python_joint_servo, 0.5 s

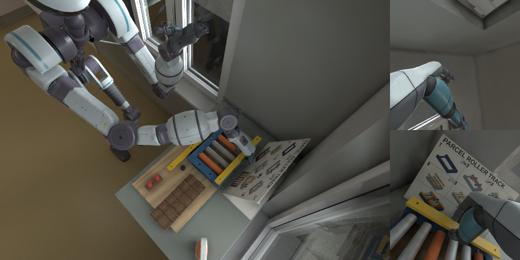R joints 93 -1 -59 59 19 -78 55, 951 144 894, 5 -2 -100, 99 -10 5, 23, tips 22 36 153, 30 79 154, 5 80 155. L joints 54 5 -5 139 11 -24 114, 585 126 1449, 18 -66 73, -78 -55 -30, 119, tips 21 14 152, 30 -130 154, 6 -130 154. Torso joints 435. Base. Camera 1028 -362 1937, -29 39 -87, 78 62 2
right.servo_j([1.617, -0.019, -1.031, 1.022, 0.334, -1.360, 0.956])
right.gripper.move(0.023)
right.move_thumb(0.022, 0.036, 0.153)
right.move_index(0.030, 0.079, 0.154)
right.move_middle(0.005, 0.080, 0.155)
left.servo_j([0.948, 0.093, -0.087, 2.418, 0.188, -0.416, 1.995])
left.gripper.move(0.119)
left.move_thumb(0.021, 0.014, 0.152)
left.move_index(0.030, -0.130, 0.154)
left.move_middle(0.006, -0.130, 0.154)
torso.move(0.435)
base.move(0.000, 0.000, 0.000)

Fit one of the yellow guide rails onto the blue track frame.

right.servo_j([1.604, -0.022, -1.033, 1.009, 0.324, -1.341, 0.959])
right.gripper.move(0.008)
right.move_thumb(0.023, 0.057, 0.147)
right.move_index(0.030, 0.067, 0.151)
right.move_middle(0.006, 0.072, 0.152)
left.servo_j([0.947, 0.093, -0.087, 2.418, 0.188, -0.416, 1.995])
left.move_thumb(0.021, 0.013, 0.152)
